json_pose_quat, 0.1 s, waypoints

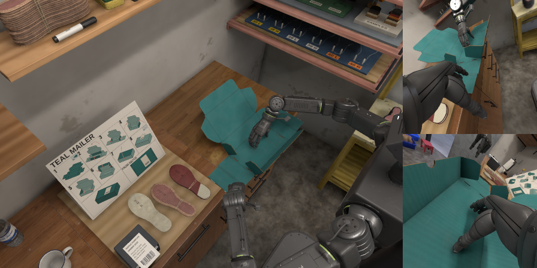R 542 -143 929, -8 5 -100, 7 100 5, 81, tips 13 -10 103, 18 89 104, 3 89 105, -11 90 102, -24 88 86. L 433 187 985, -9 -12 -99, -55 83 -5, 61, tips 13 11 103, 13 -89 104, 5 -37 62, -8 -34 55, -18 -33 50. Base. Camera 222 696 2082, 39 -47 -79, -76 -65 1
{"right": {"position": [0.542, -0.143, 0.929], "rotation": [0.042, -0.035, -0.998, -0.025], "gripper": 0.081, "thumb": [0.013, -0.010, 0.103], "index": [0.018, 0.089, 0.104], "middle": [0.003, 0.089, 0.105], "ring": [-0.011, 0.090, 0.102], "little": [-0.024, 0.088, 0.086]}, "left": {"position": [0.433, 0.187, 0.985], "rotation": [0.059, 0.288, -0.955, 0.046], "gripper": 0.061, "thumb": [0.013, 0.011, 0.103], "index": [0.013, -0.089, 0.104], "middle": [0.005, -0.037, 0.062], "ring": [-0.008, -0.034, 0.055], "little": [-0.018, -0.033, 0.050]}, "base": [0.000, 0.000, 0.000]}

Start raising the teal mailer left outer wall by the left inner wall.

{"right": {"position": [0.553, -0.151, 0.913], "rotation": [0.042, -0.037, -0.998, -0.023], "thumb": [0.012, -0.011, 0.104], "index": [0.018, 0.090, 0.104], "middle": [0.004, 0.089, 0.105]}, "left": {"position": [0.433, 0.186, 0.985], "rotation": [0.061, 0.287, -0.955, 0.044], "thumb": [0.014, 0.010, 0.104], "index": [0.013, -0.088, 0.104], "ring": [-0.008, -0.033, 0.056], "little": [-0.018, -0.032, 0.051]}, "base": [0.001, 0.000, 0.000]}
